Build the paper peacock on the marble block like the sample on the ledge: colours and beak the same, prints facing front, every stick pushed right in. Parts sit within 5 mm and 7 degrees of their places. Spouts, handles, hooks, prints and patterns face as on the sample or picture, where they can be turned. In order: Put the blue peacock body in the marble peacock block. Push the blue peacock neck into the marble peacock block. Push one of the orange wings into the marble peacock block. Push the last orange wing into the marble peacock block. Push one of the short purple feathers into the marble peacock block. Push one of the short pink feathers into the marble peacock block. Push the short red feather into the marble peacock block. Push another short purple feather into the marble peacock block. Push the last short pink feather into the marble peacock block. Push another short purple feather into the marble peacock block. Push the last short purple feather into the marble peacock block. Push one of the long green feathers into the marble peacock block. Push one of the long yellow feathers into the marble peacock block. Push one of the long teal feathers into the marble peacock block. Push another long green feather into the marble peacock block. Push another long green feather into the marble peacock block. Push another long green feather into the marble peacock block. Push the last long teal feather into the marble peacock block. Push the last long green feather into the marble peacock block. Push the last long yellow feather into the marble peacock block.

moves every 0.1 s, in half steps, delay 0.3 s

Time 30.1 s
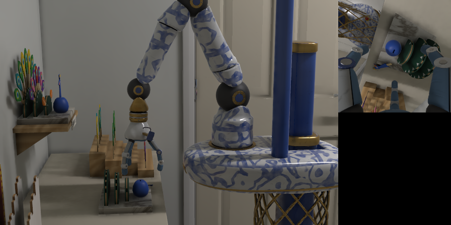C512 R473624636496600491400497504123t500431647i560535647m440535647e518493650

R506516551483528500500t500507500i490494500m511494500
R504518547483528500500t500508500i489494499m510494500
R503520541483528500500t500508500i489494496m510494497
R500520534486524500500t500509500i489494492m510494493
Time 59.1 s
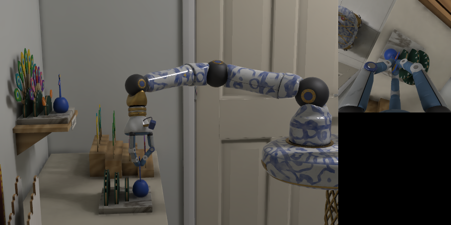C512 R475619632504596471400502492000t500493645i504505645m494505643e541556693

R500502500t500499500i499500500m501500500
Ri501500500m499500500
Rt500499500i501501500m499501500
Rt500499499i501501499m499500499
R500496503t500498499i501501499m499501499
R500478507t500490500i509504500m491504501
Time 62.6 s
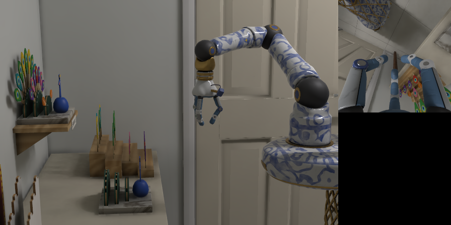C512 R531597685499600500400499497034t500474647i521513646m478513646e597526732

R490516507501546508500e505472479
R489516509502552511500e506468477
R487516511501558513500e506466475
R487516515500562514500e506466470
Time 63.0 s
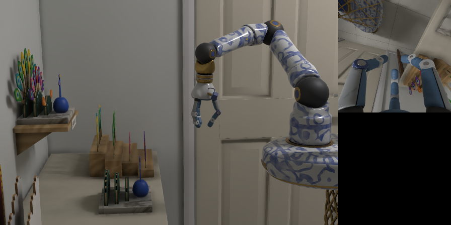C512 R529599686496600503402495521034t500474647i521513646m478513646e597521729

R487516518498568516500e509464467
R489516522497572518500e509460463
R488514524495574521500e509460460
R488510528494578523500e511460456
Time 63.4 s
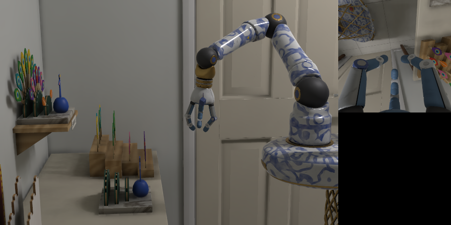C512 R526603689489599507421487560034t500474647i521513646m478513646e598514723

R491508533490582525500e512460452
R492504536488584528500e514458449
R493500541485584531500e515458444
R494496550482584536500e515458437
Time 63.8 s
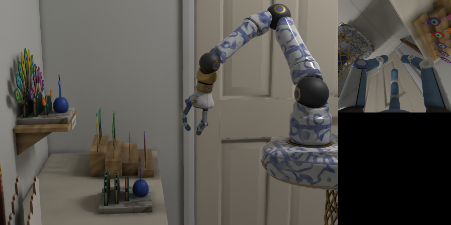C512 R523606694480597513468481593034t500474647i521513646m478513646e600505715

R495488565481580541500e516458426
R504480584485562541500e517458417
R514474591497524535500e516466423
R526470587514484522500e515476437
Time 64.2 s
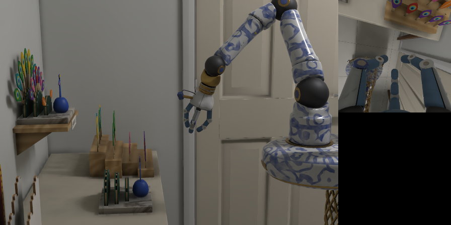C512 R521607703467593519532492594034t500474647i521513646m478513646e603497703

R536468574529454508500e513482450
R537466555538438502500e513486458
R527464524537422499500e509490463
R502466484534408497500e501494474
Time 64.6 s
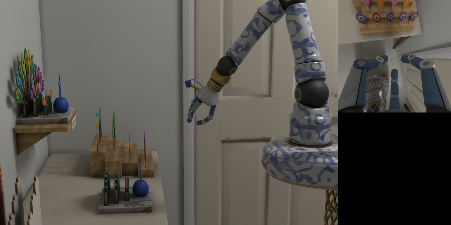C512 R523602722450583524551506586034t500474647i521513646m478513646e606490688

R483478444527404490500e492498487
R478494423522408483500e483502496
R482504418518412478500e478504499
R490510424516418477500e473506500
